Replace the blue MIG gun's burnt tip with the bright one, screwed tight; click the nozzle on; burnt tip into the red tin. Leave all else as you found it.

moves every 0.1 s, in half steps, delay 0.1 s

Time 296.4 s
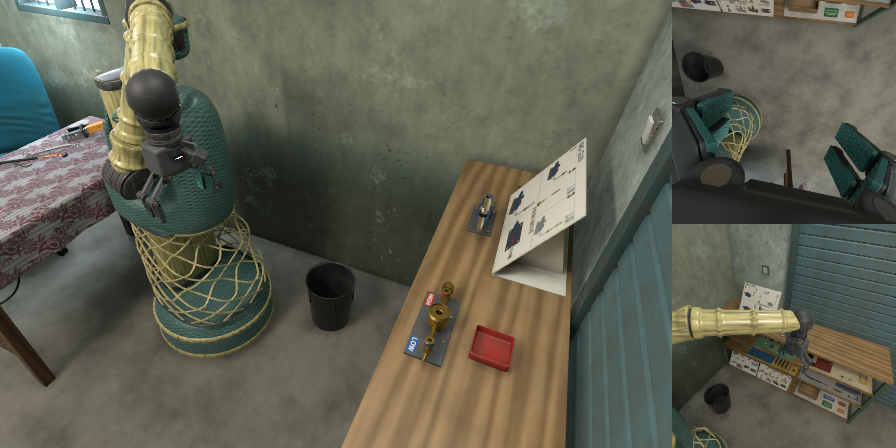C540 R424635423499600500439500421112e386570538

hold
Re486494496
Re466488488
Re454484482
Re458486484
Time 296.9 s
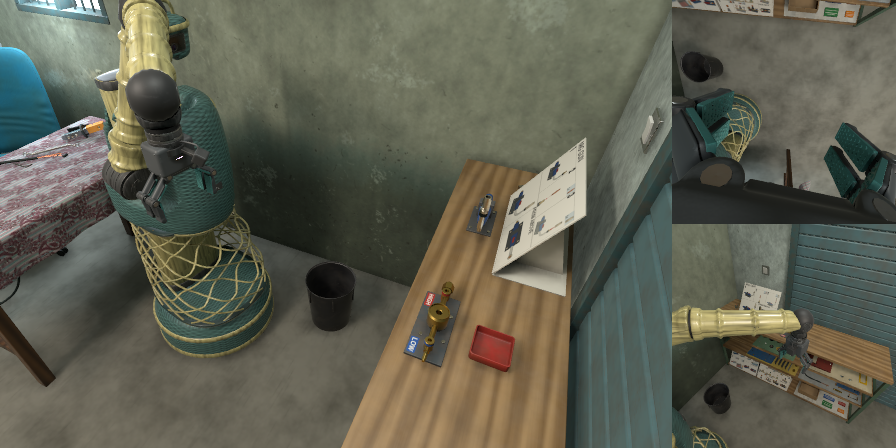C540 R424635423499600500438500421112e380568535

hold
hold
R502498502
B501500496
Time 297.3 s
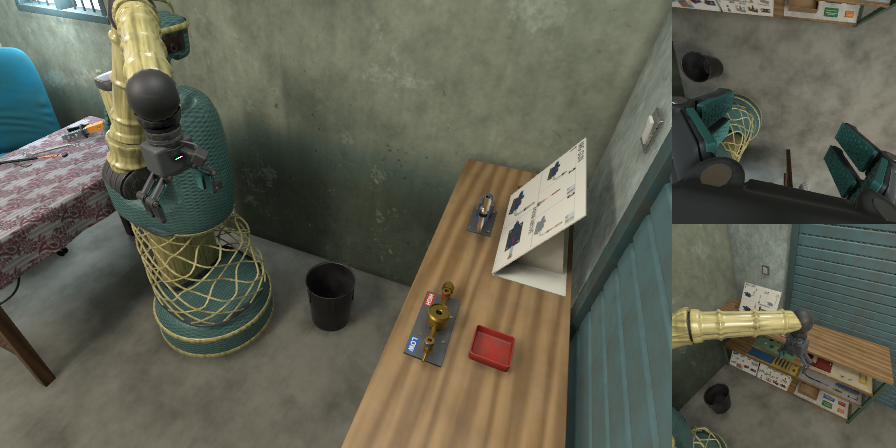C540 R424635423499600500439500421112e377567534

B504500487
B508500475
R498502498 B512500463
B515499452
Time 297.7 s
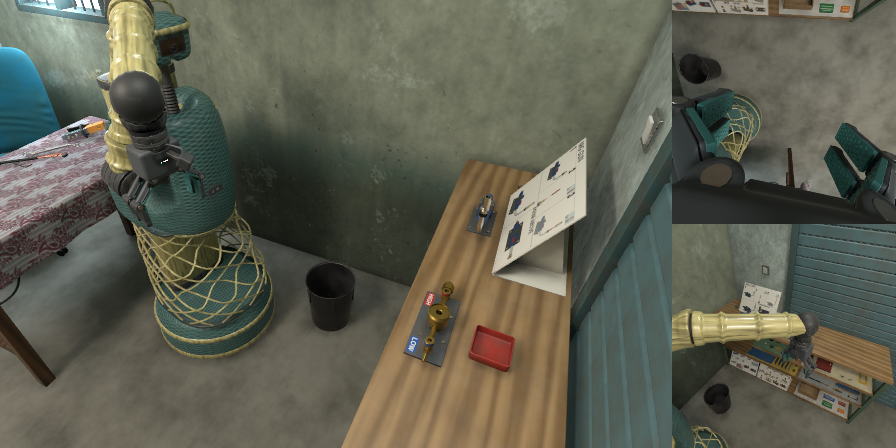C540 R414635417499600500433499426112e375567531

B518499443
R498498500 B520499436
R498500500 B522499430
B524498426
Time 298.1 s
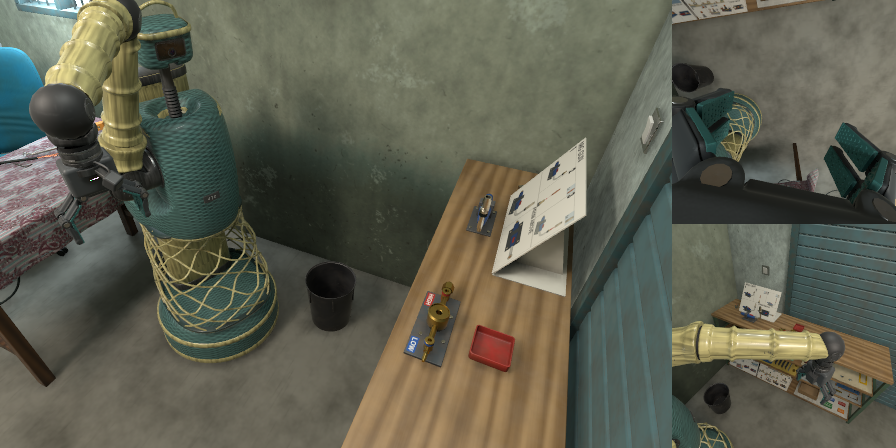C540 R385635403499600500420500440112e369567522

B525498423
B524498425
B523498428
B522498431
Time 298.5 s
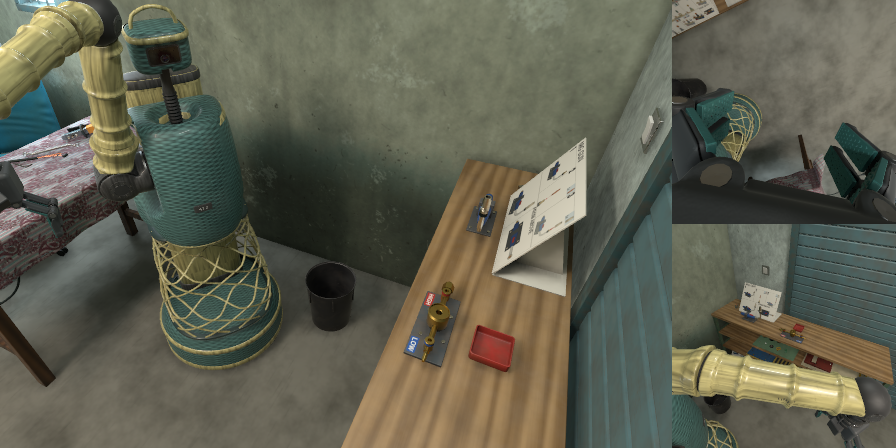C540 R348635394500600500408500460112e359567514

B521499437
B518499445
B515499453
R502498502 B512499464
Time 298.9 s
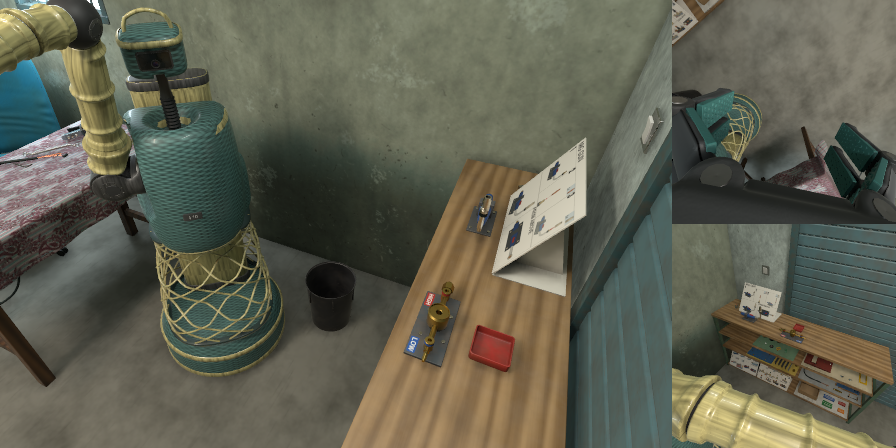C540 R319635393500600501403500476112e351567509

B508500475
R504500498 B504500487
R506498500 B504500499
B510500510
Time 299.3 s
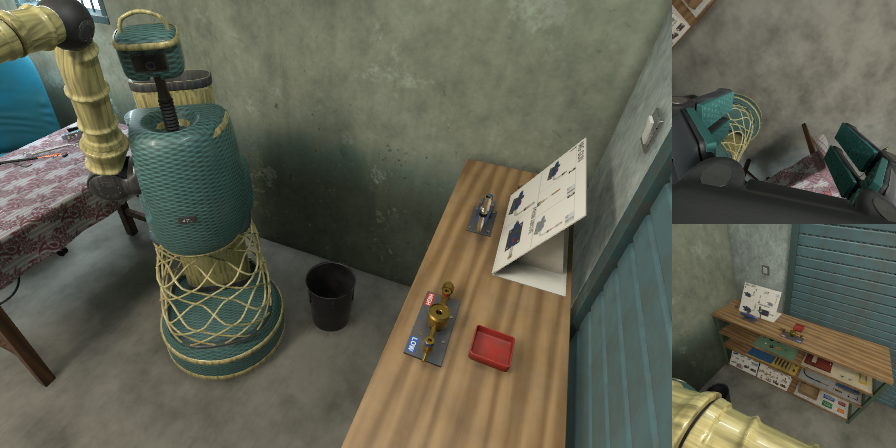C540 R312635393500600500402500481112e350567507

B520500521
B530501532
B539501542
R506500498 B547502549
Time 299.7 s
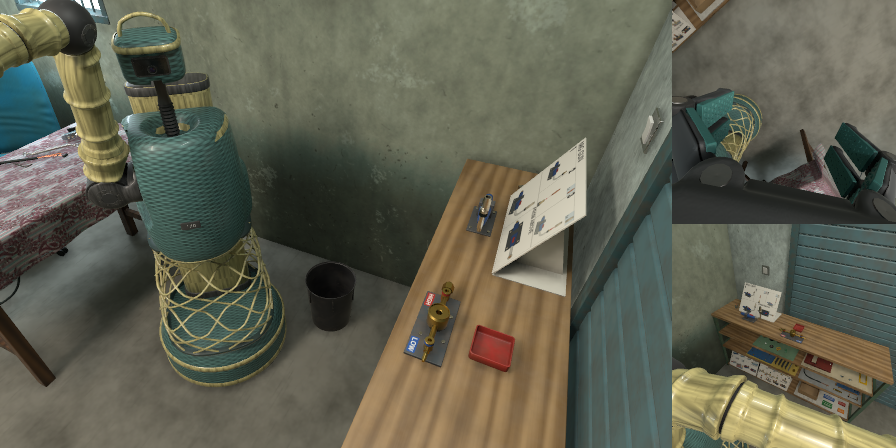C540 R331635376500600500404500472112e358567493

R504500498 B554503557
B560503561
B564504564
B566504568
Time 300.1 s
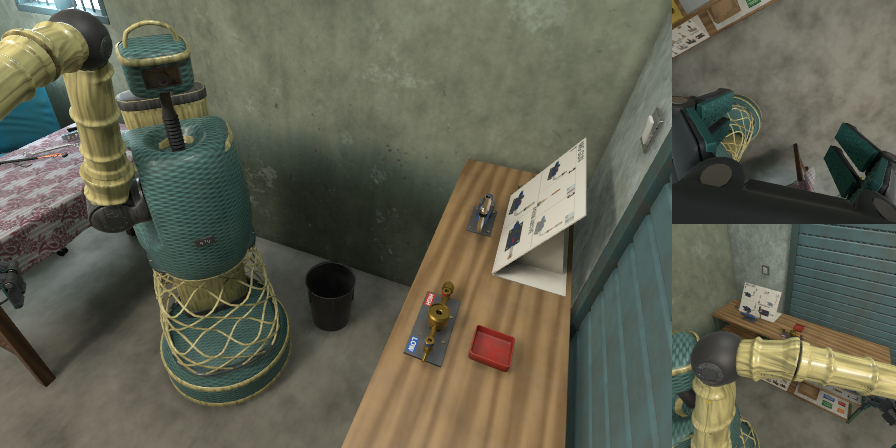C540 R375635346500600500411500455112e379567467

R504498502 B567504567
B566504566
B564504563
B559503559
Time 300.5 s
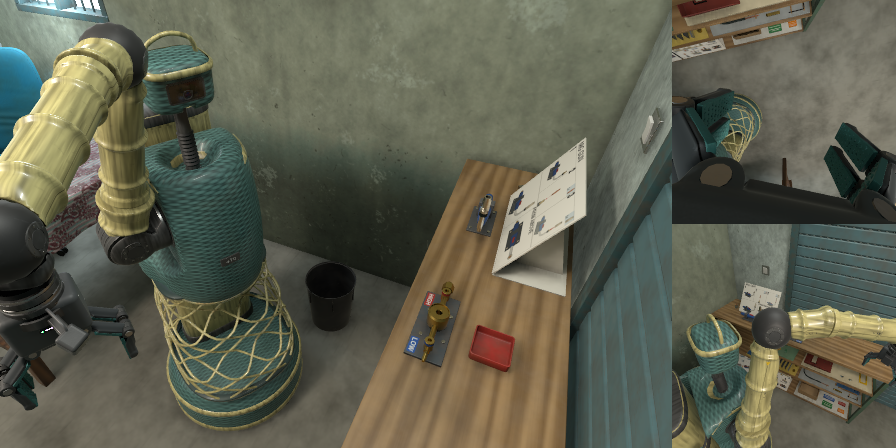C540 R428635324499600500422500438112e408567443

B553503553
B546502546
R498498502 B538502537
B529501529
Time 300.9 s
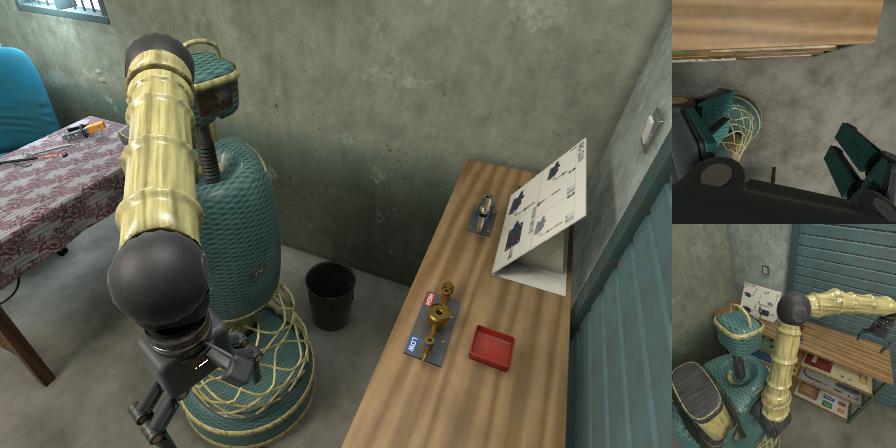C540 R468635315499600500432500427112e431567429

B518501517
R492496502 B508501508
B502501505
B500501509
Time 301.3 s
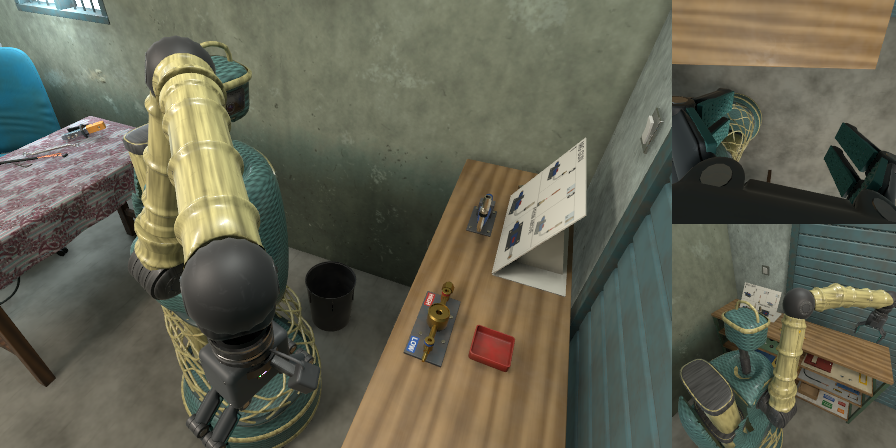C540 R477634313499600500434500425112e436567426

B499501516
B499501523
R502500502 B499501530
R504500502 B499501536
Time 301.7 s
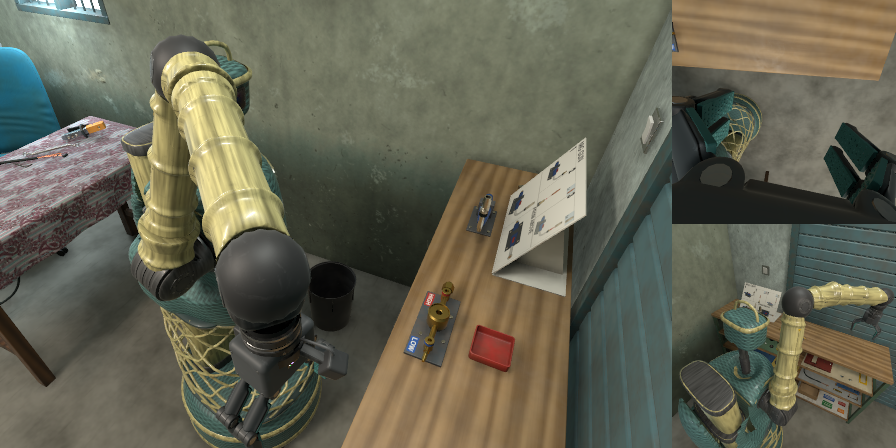C540 R489635318500600500440500420112e440567428

B500501543
B500501549
B499501554
R500498502 B499501559
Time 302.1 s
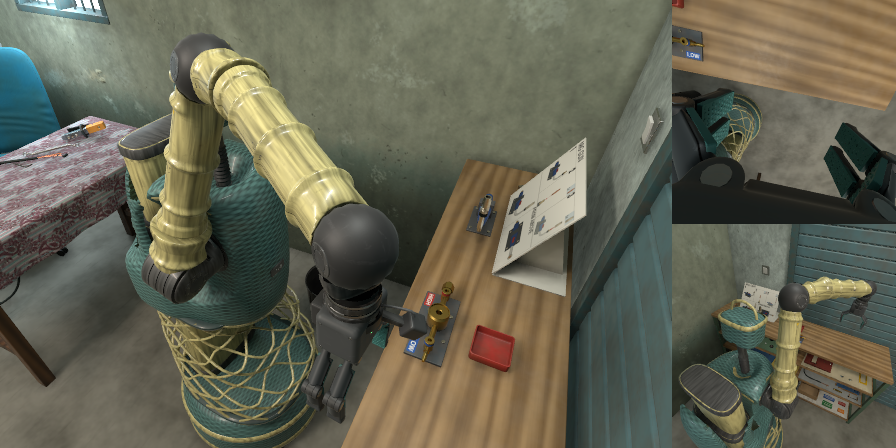C540 R513635330499600500452500412112e449567432

B500501564
R502500502 B500501569
B500501572
B500501575
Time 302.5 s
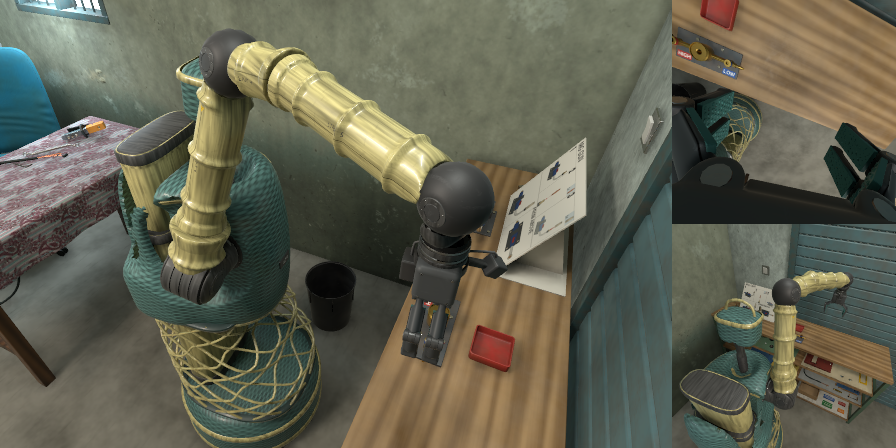C540 R544635353499600500471500404112e460567439

B499501578
R502500502 B499501580
B500501582
B500501583
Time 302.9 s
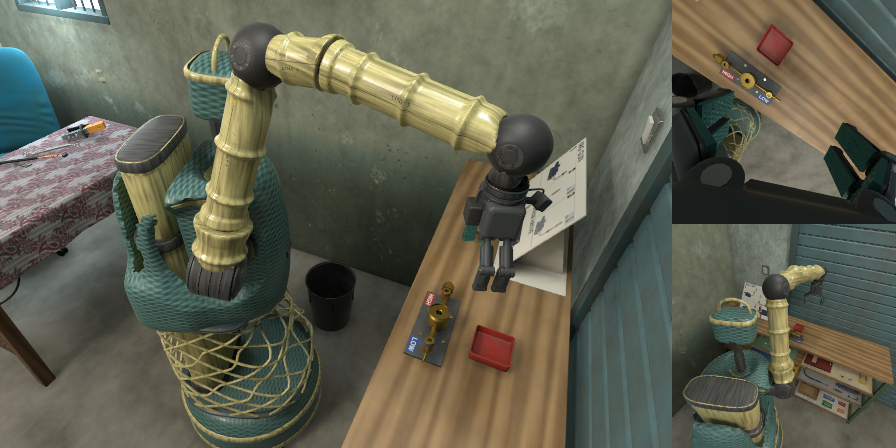C540 R573635388499600500495500400112e471567451

B499501583
B499501583
B499501583
B499501581
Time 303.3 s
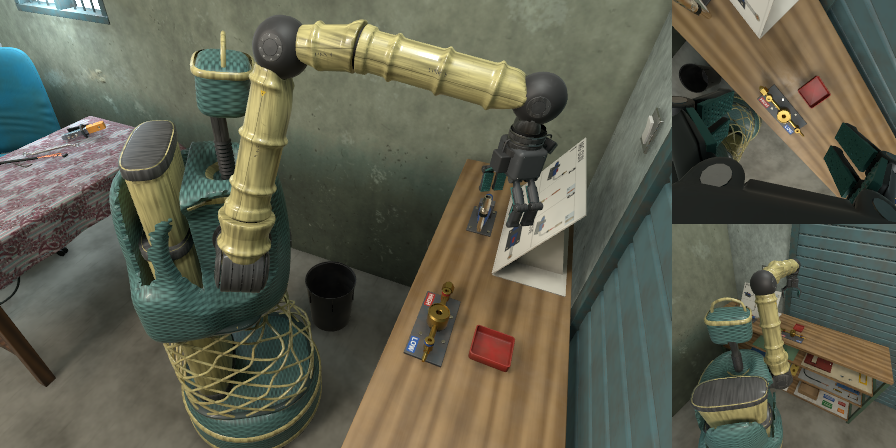C540 R594635430499600500521500402112e478567465

B499501579
B499501576
B499501573
B499501570
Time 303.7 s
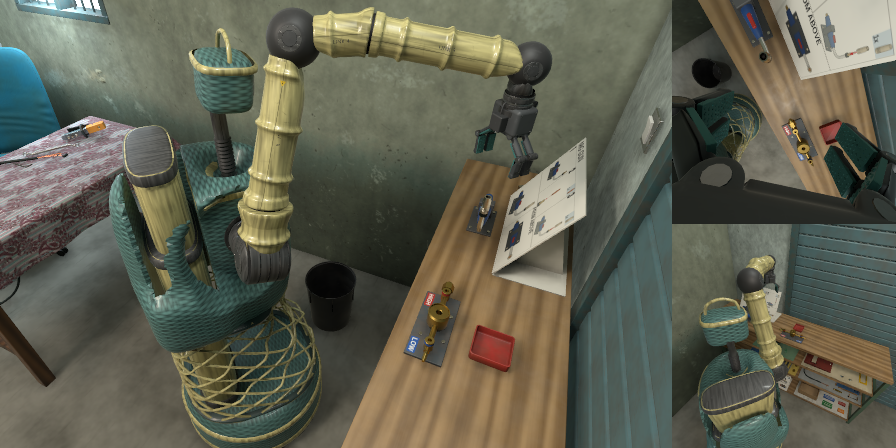C540 R602635473499600499543500410112e482567480

B499501566
B499501560
R498500498 B499502555
B499502550
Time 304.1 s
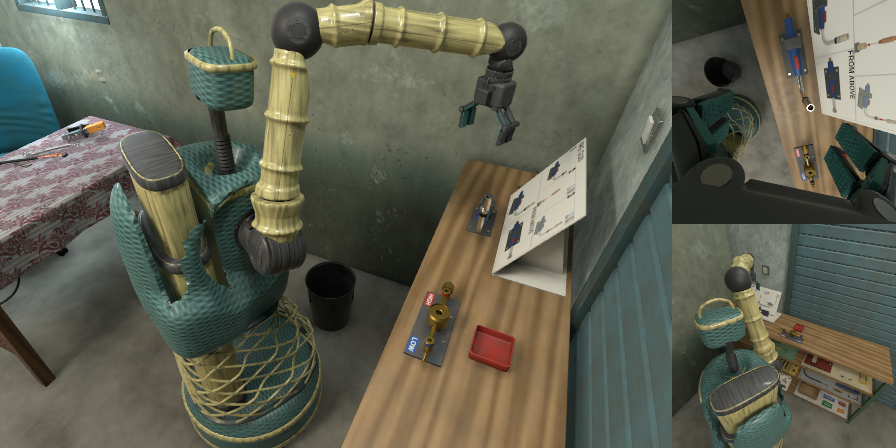C540 R601635507500600499559500419112e482567492

B499502545
B499502539
R500498498 B499502532
B499502525
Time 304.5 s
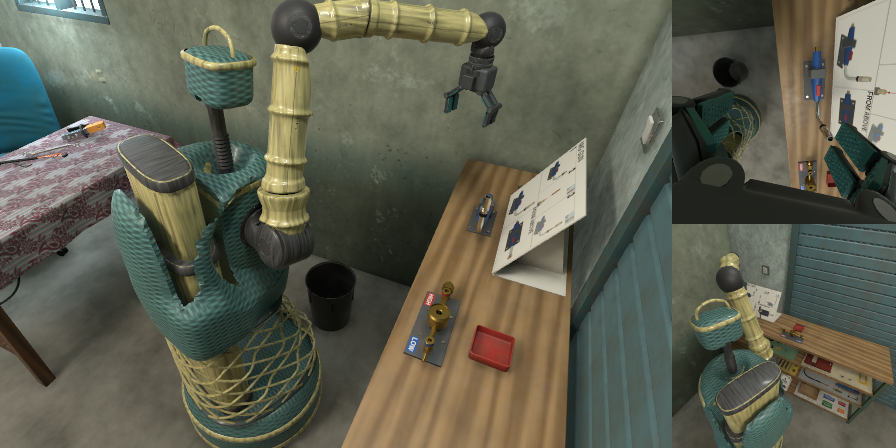C540 R598635529500600499569500427112e481567499

B499502518
R500500498 B499502511
hold
R500500498
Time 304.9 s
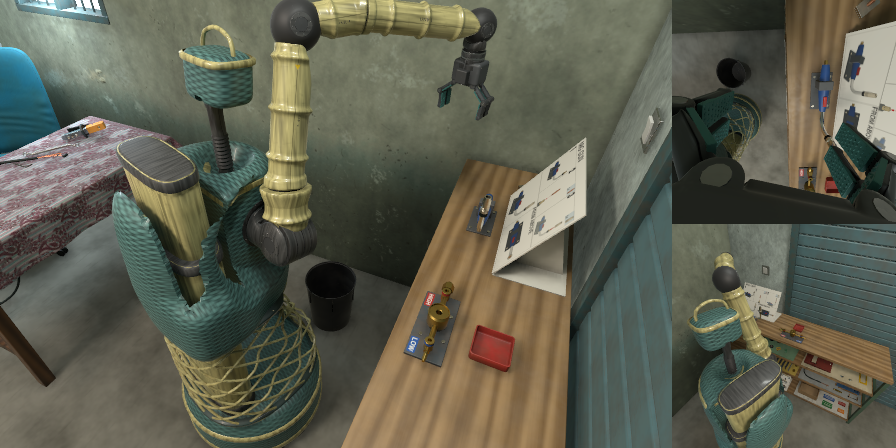C540 R596635536500600499571500430112e481567502

hold
hold
hold
R506504476500510500491 B500500500
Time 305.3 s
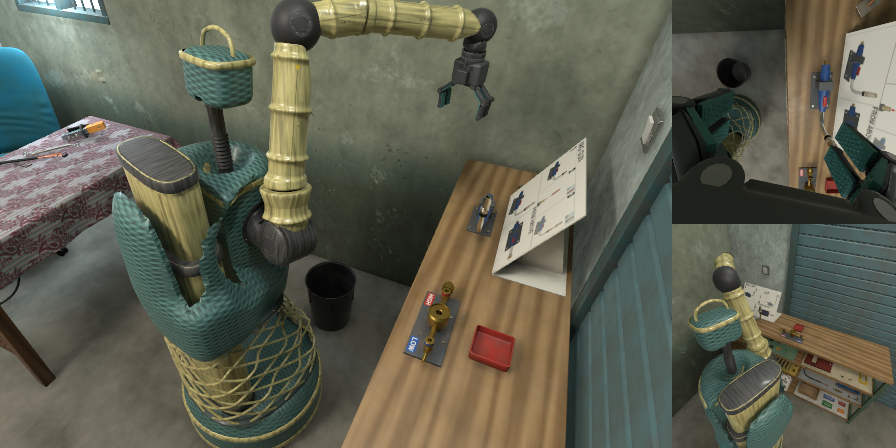C540 R596635535500600499571500430112e481567501

R513510448500522500473
R517516426502536500500
R519520412500546500467
R521518408500552500500e510504510
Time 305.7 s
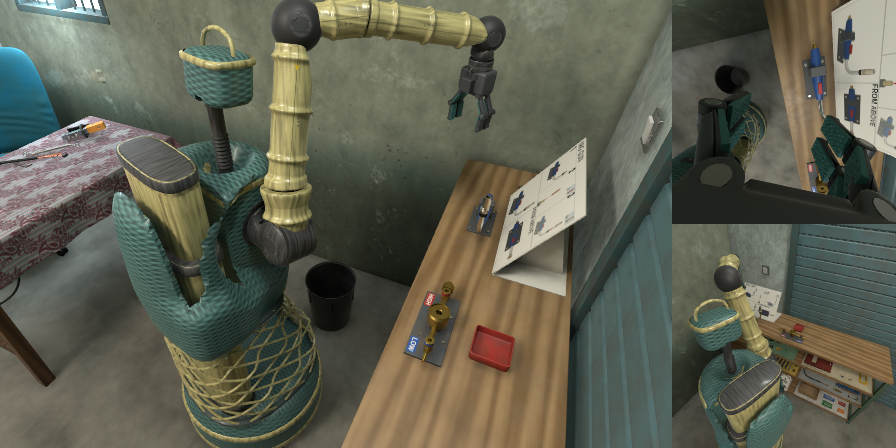C540 R600638520500600500551500414074e482567500

R523520410500556500476
R523522408498558500500
R523524406498558500500
R523526408498554500500
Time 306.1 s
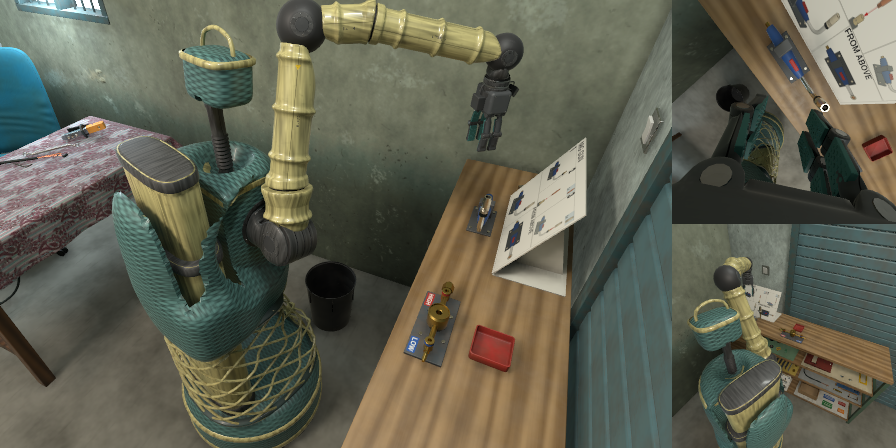C540 R605643500500600501510501401050e486568502

R521528414498550500500
R517528428498540500500e530508512
R513530446498528500500e526508512
R506536472498516500500e518506508
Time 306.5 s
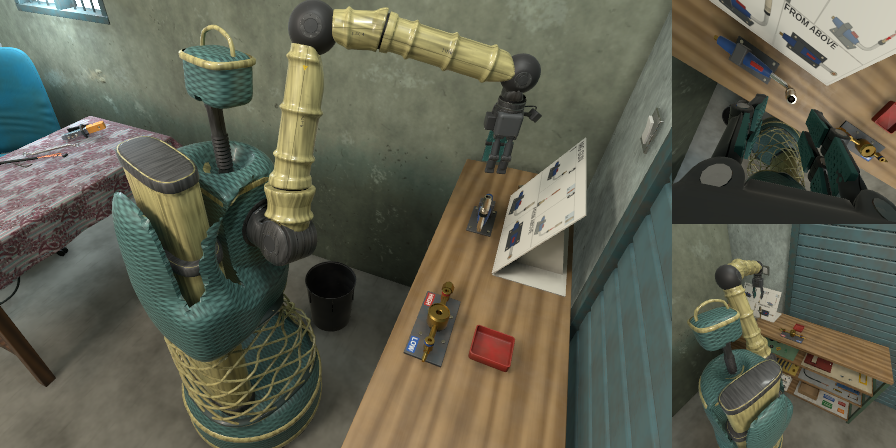C540 R609649484500600501479500402050e492569503

R502536490e510506508
R500520500
R498506502
hold
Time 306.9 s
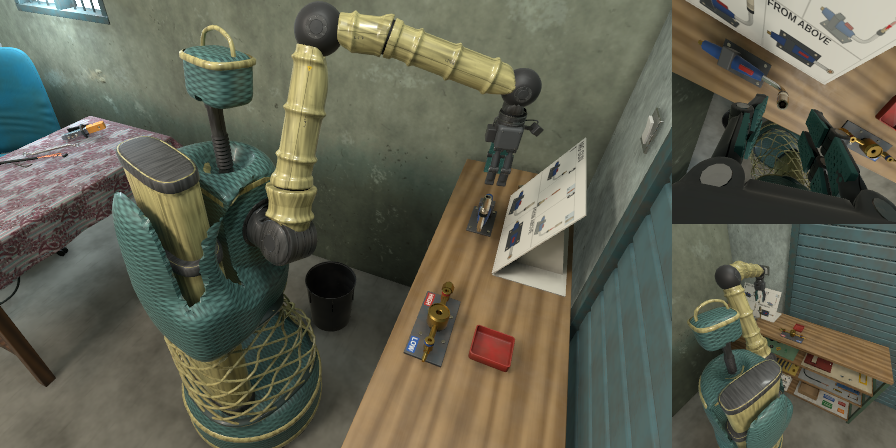C540 R609654483500600500477500403050e494570504

hold
R500520502
R502542504
R502554504
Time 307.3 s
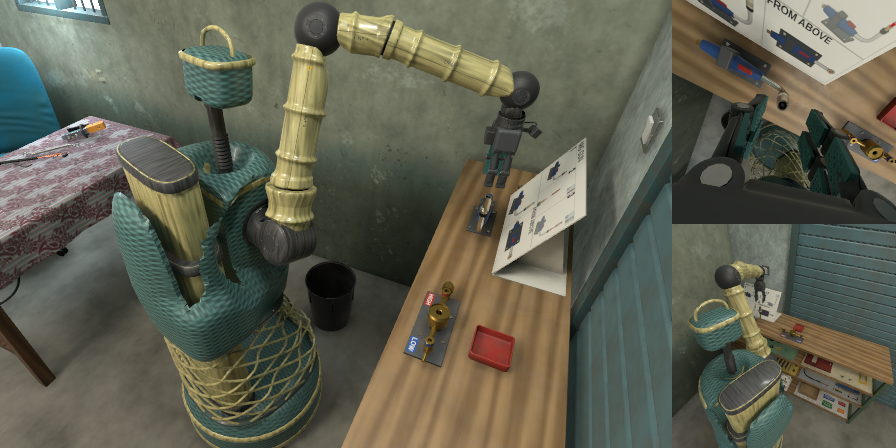C540 R609658483500600500477500403050e495570505

R500558502
R500558502
R500556502
R500548502e516506508
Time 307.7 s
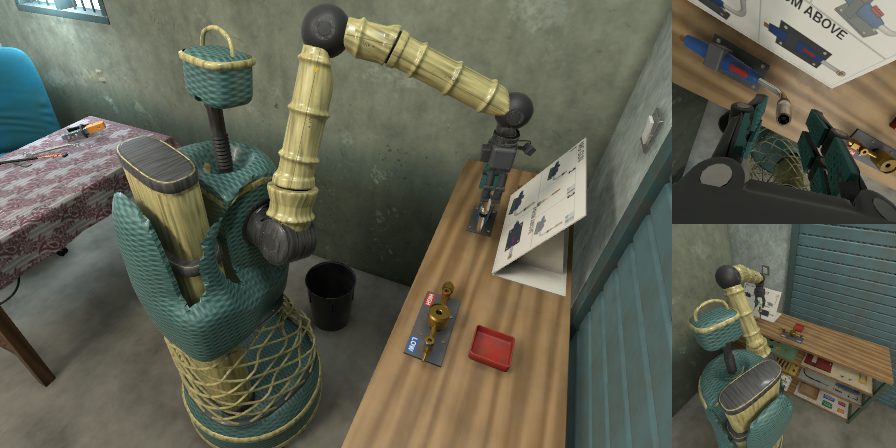C540 R610671483500600500477500403050e499572506

R498540500e514506508
R498530500e510504504
R498524500e508502502
R500512500e504502502
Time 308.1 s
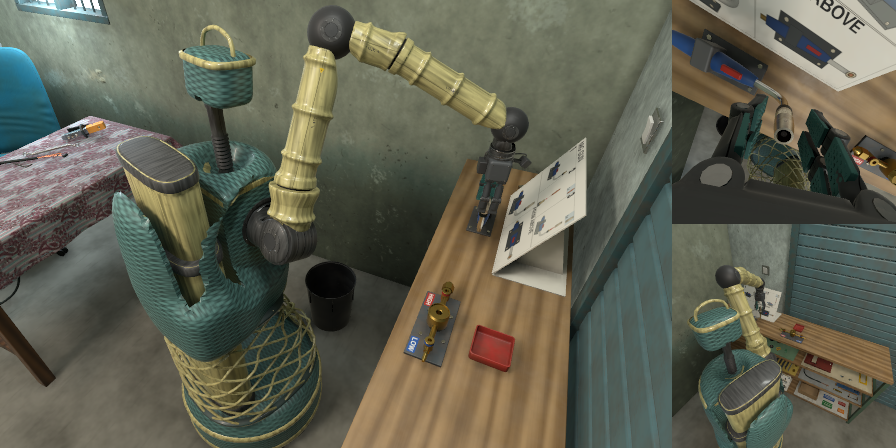C540 R609679483500600500477500403050e502573507

hold
hold
hold
R500500500500500500460
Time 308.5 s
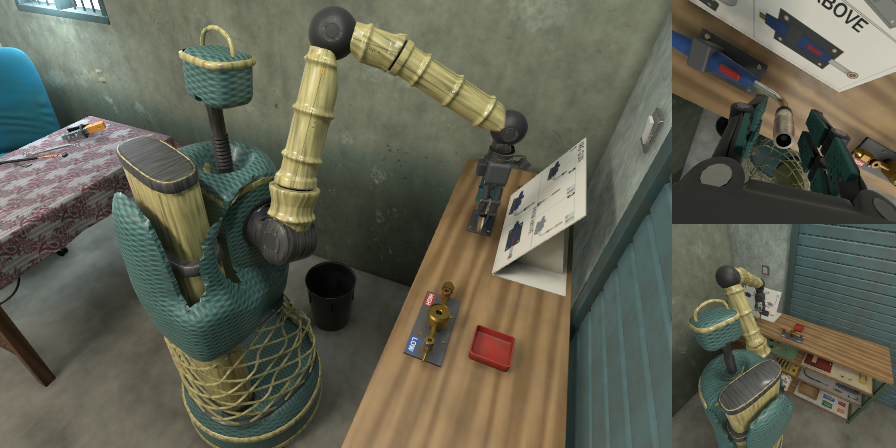C540 R609679483500600500477500403050e502573507

R500500502500500500460
R498498502500500500460
R498498500500500500473
hold
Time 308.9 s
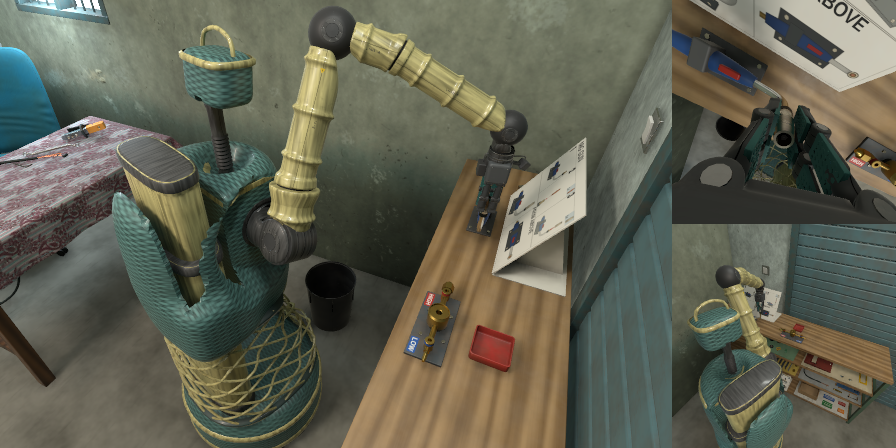C540 R609679483500600500477500403019e502573507

hold
R500496500
R500486500
R500470500
R500446500
R498430500500502498500
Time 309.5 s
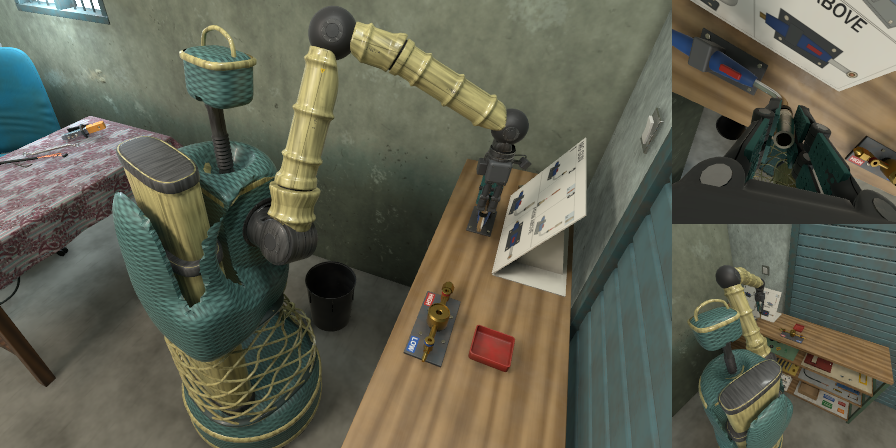C540 R609676483499600500477500403018e500572506

R498434498500504500500
R496444492500508500500
R480468470500524500500e482500512
R463496446500544500500e484506524
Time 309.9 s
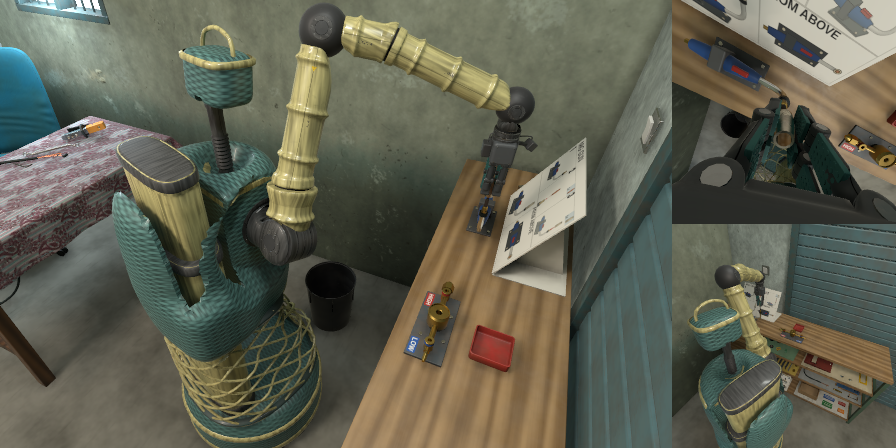C540 R609662482500600500471500404018e495571506

R455522430500566502500e492512534
R451540423500582502500e504520544
R455560432500590502500e521528556
R461578444498592502500e541538564
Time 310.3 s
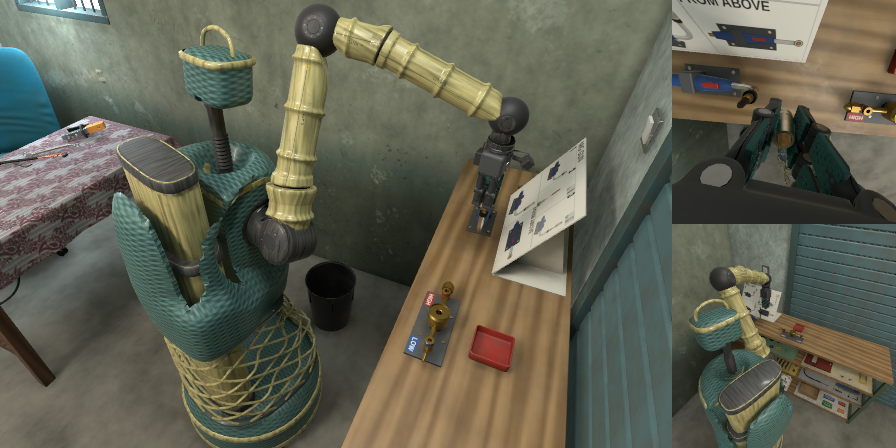C540 R599668466500600501427501432018e495575515

R474592458498592502500e555548569
R482600472498592502500
R488602482498582502500
R492598490498570500500
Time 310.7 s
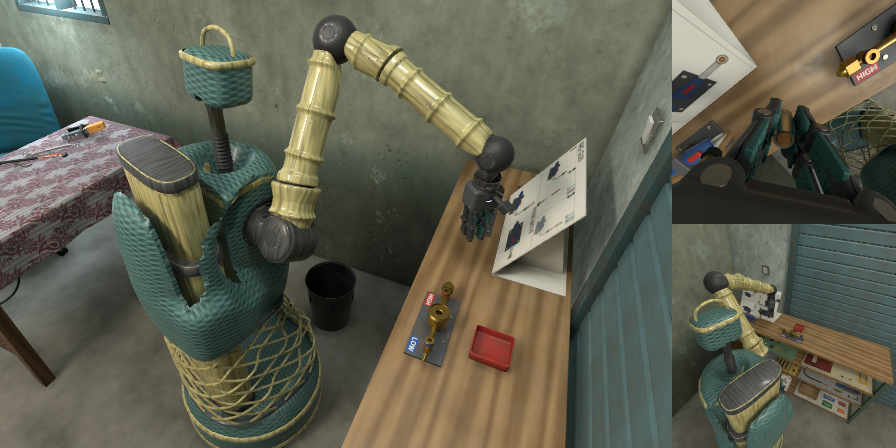C540 R593689458500600501400500495018e509586528

R496580496500546500500
R498558500500522500500e536528516
R498530500
hold
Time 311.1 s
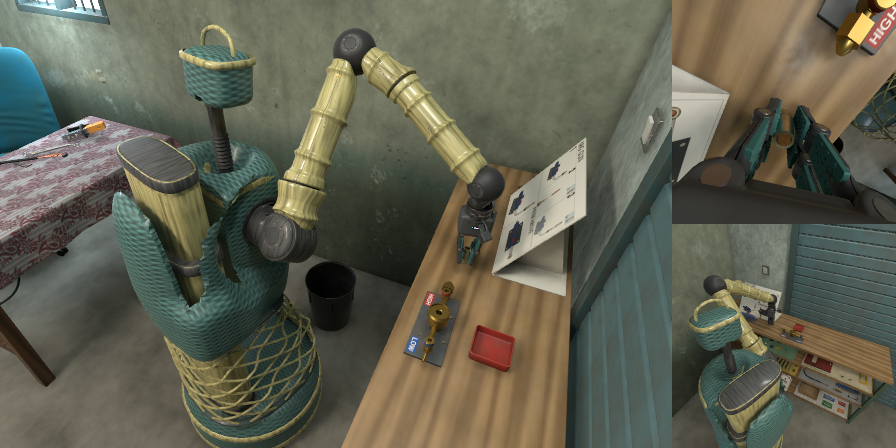C540 R593705457500600500403500525018e518592532

R498498500500500500500
hold
R500502500
R500516502
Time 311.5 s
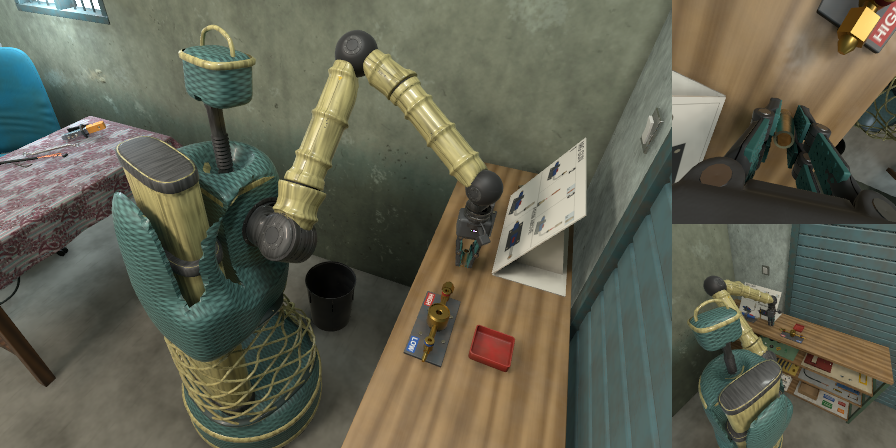C540 R593705457500600500403500525018e518592532

R498530502
R500530500
R500522500
R498510500
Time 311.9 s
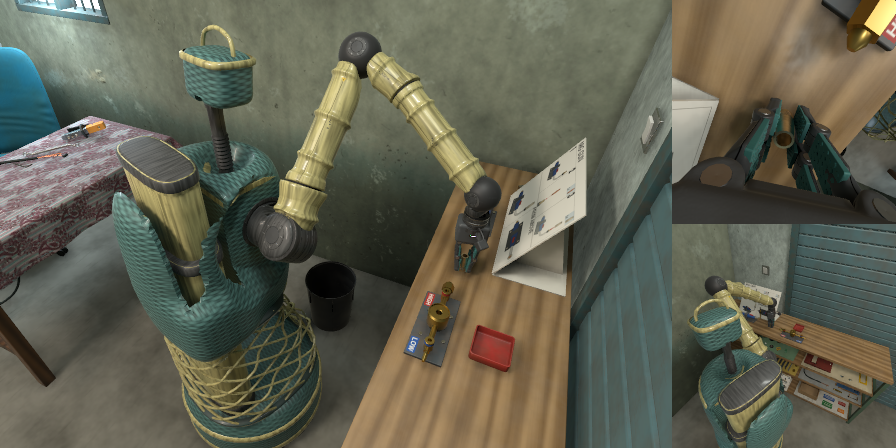C540 R593711457500600500403500525018e521593532

R498504500500500500519
hold
R500504500
hold
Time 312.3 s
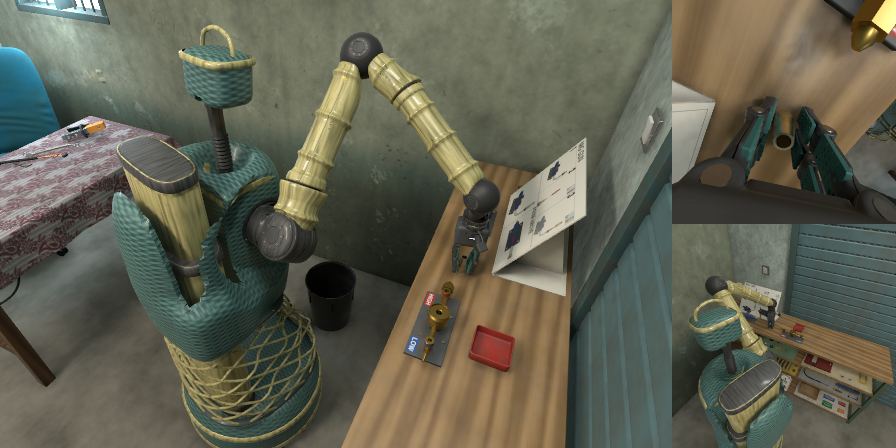C540 R592712457500600500403500525038e521593532

hold
hold
R500470500
R498442500500502500500
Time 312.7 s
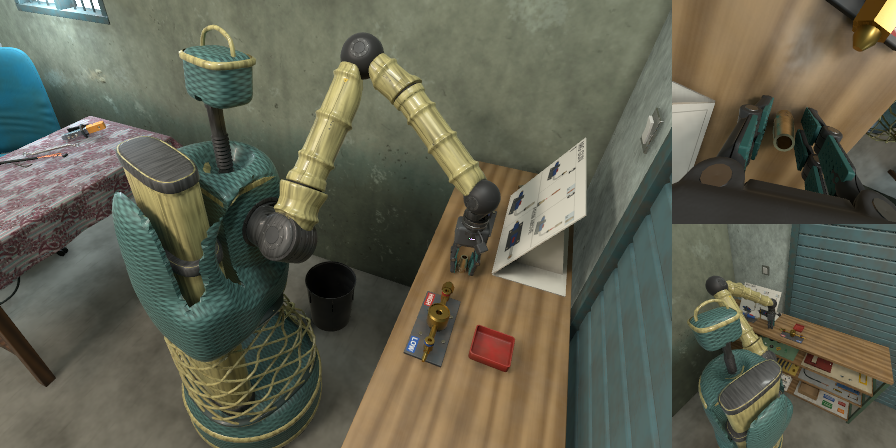C540 R593710457500600500403500525038e520593532

R496422506500508500500e460494520
R496424512500514500500e458498524
R498452510500512500500e466484496
Re476466466
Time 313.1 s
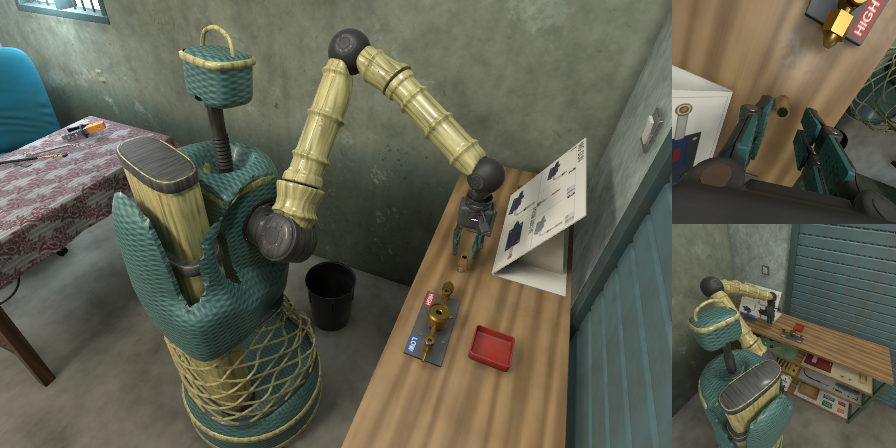C540 R592695459500600500405500532038e511590534

Re485460452
Re483462450
Re483464450
Re483464448
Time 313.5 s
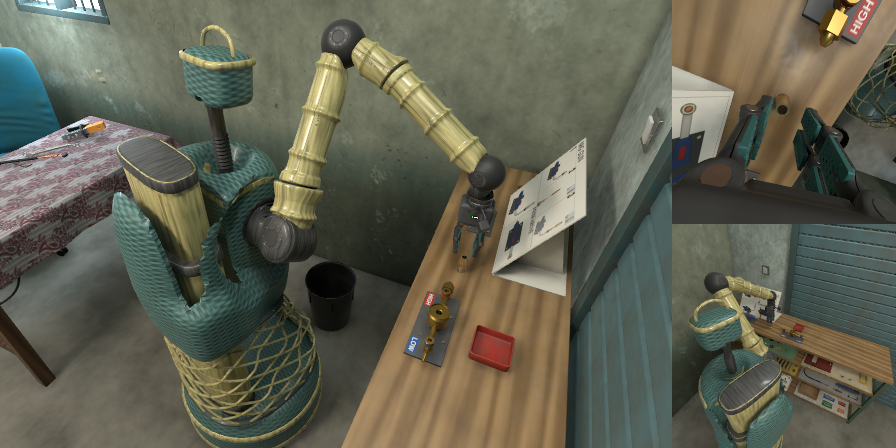C540 R592696459500600500405500533038e508582523

Re483466448
Re485470448
R500498500e485470446
R496480514500514500495e472484482
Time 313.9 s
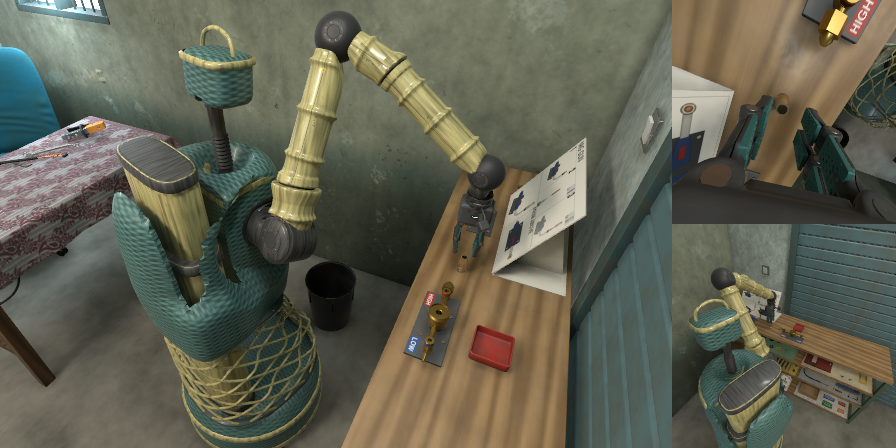C540 R592696458500600500405500533038e504575511

R490446540500538500500e455512554
R488442548498540500500e457524574
R492470526498522500500e474502520
Re486480466
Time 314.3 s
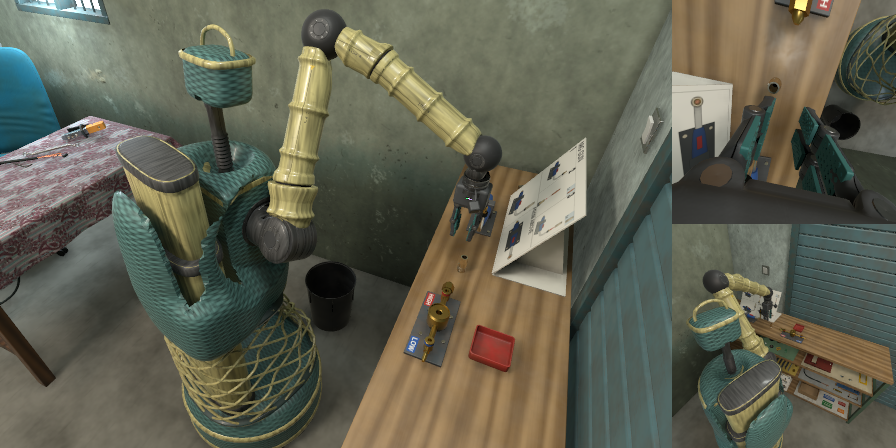C540 R590686466501600499415501553033e496577520

R502502494e491472446
Re489474444
R498496504e489474444
R498492504500504500496e486480456
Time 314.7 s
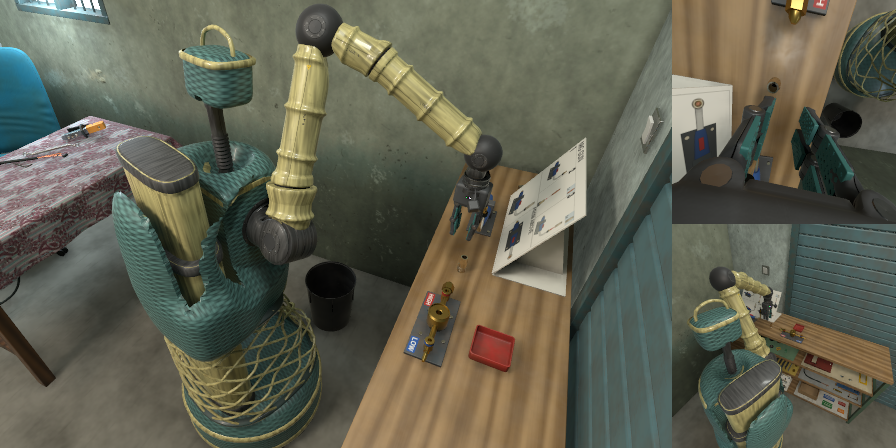C540 R590687465500600500416500554033e494571508

R500466526500530500500e474502516
R497440550500554500500e465524568
R496454542500540500500e472514542
R498484512e488492486
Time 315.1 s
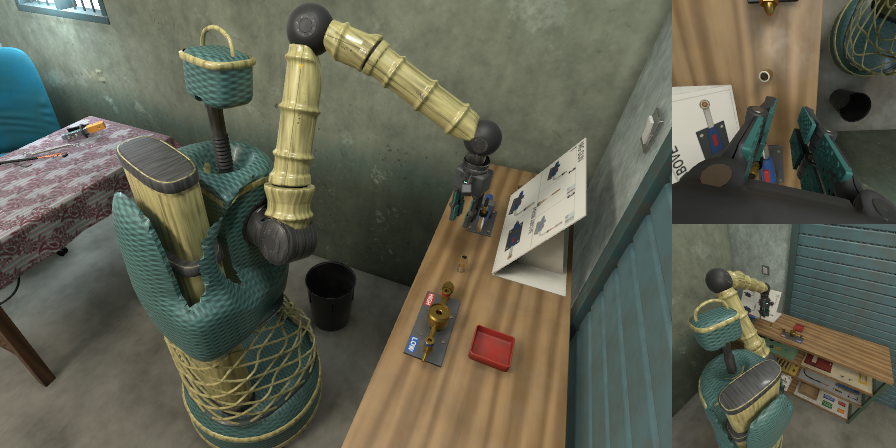C540 R590678473501600499433501574029e487573514

Re494482458
R502498500500504500497e496484460
R514468524500528500500e498502506
R532434538500554500500e502518542
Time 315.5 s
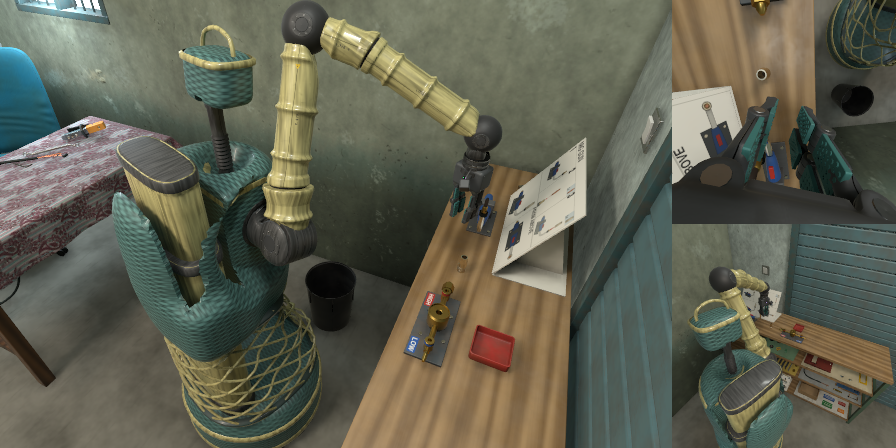C540 R591675474500600500441500580026e486571510

R548426540500562502500e516522544
R554434533500558502500e528518528
R552454521500546500500e534514520
R542476516500530500500e532514518
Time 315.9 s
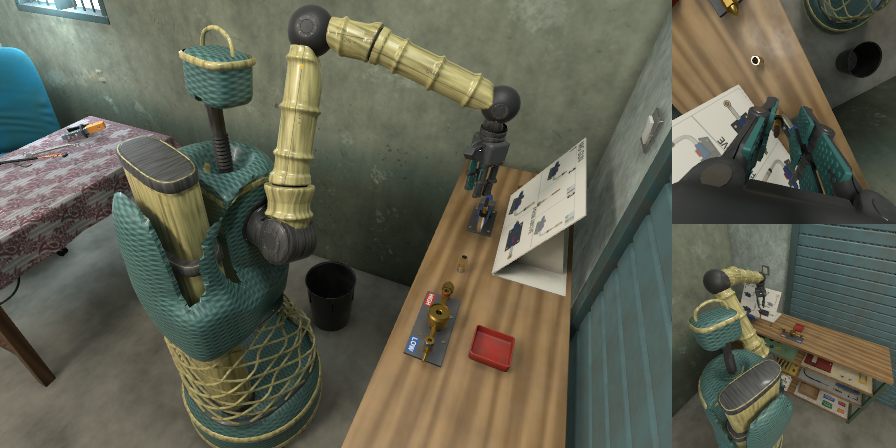C540 R602661481500600499479500598026e491575517

R524504512502518500500e526514518
R510528504e520518526
R502526498500502498500e512514524
hold
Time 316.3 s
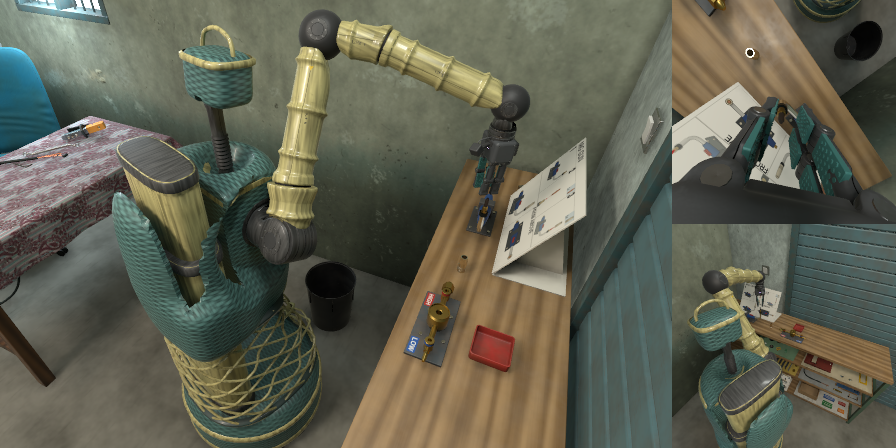C540 R606665483500600500487500599026e496578522

hold
R498498500500500500500
R500502502
R502518502
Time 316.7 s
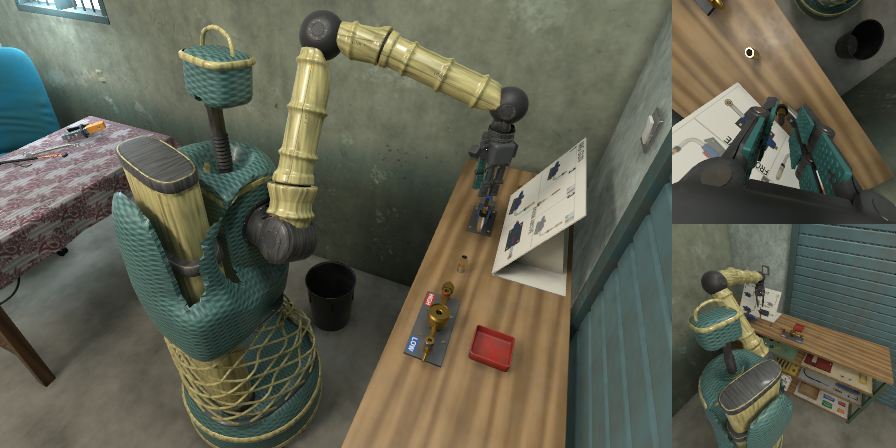C540 R605665483500600500487500599026e495578522

R500534500
R502540500
R500536502
R498528502
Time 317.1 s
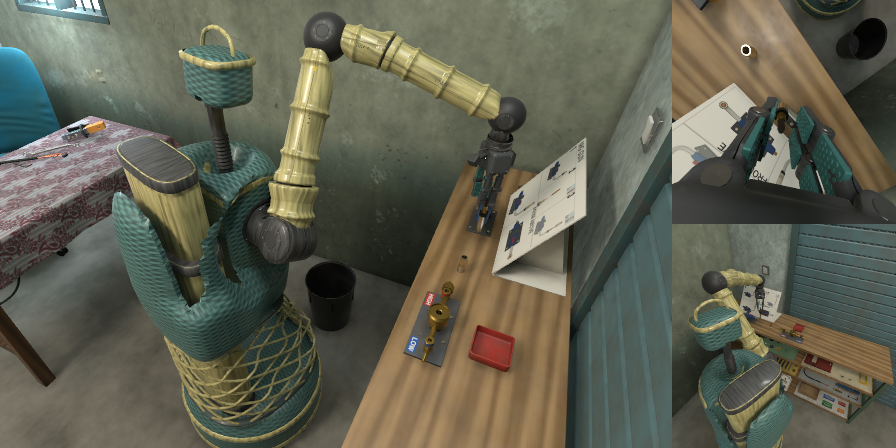C540 R606673483500600500487500599026e498579523

R498522500
R500514500
hold
hold
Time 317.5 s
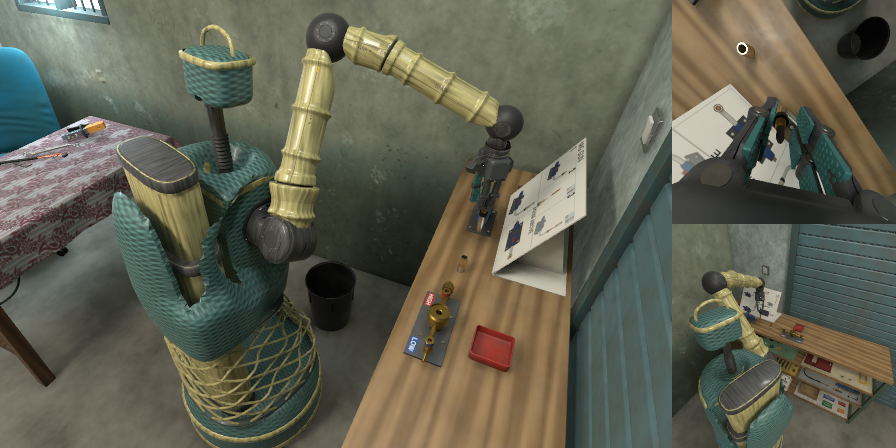C540 R606676483500600500487500599026e499580524

hold
hold
R500498500500500500474
hold
hold
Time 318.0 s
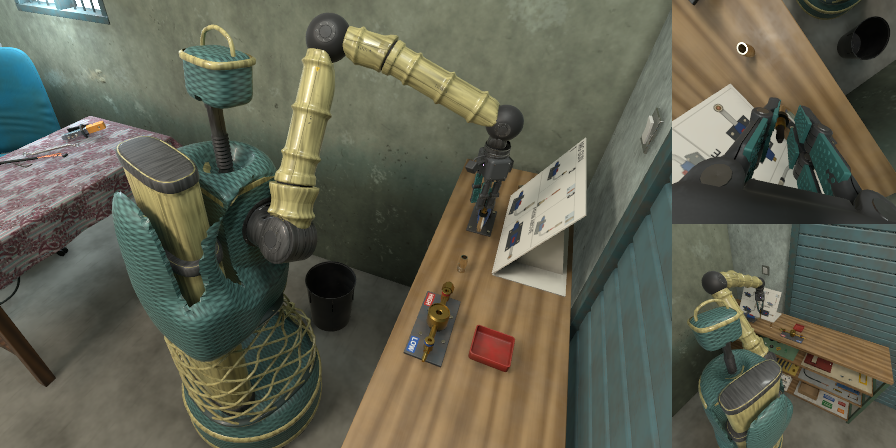C540 R606676483500600500487500599009e499580524

R498500500
R498500500500494500500
R500500496500456500500
R502500490500410500500
